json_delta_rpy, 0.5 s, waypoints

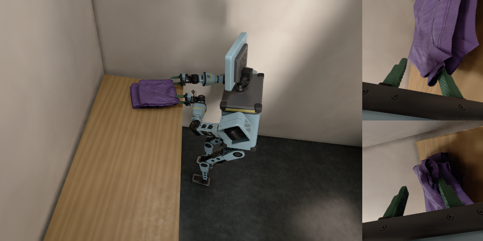R 593 -334 105, 93 31 -22, -21 -6 -97, 60. L 486 -133 105, 96 14 -23, -23 -3 -97, 60. Base. Camera 313 1082 1436, 5 -60 -80, -95 -28 16

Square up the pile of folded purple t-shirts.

{"right": {"position": {"x": -6.0, "y": -1.3, "z": -0.1}, "rotation": {"roll": 0.0, "pitch": 0.2, "yaw": 0.0}}, "left": {"position": {"x": -6.4, "y": -1.4, "z": -0.5}}, "base": {"forward": 0.1, "left": 0.0, "turn_left": 0.0}}
